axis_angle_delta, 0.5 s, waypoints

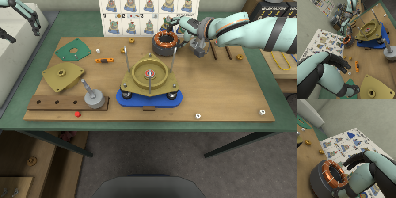R 655 -98 898, 36 30 -88, 69 56 47, 56, tips 13 5 104, 20 73 105, 5 73 105. L 499 296 1025, 0 0 -100, -57 82 0, 39, tips 13 -13 105, 20 -65 105, 5 -65 105. Base. Head 0 46. Camera 202 1 1240, 49 0 -87, 0 -100 0

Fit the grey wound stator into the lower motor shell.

right position: 0.0 0.0 -2.0; rotation: 0.43 -0.42 0.80 0.2; gripper: 4.7; thumb: 0.0 0.4 0.0; index: -0.1 -0.3 0.0; middle: 0.0 -0.5 0.0
left position: 0.0 0.0 0.0; gripper: 4.0; thumb: 0.0 0.1 0.0; index: 0.0 -0.1 0.0; middle: 0.0 0.0 0.0
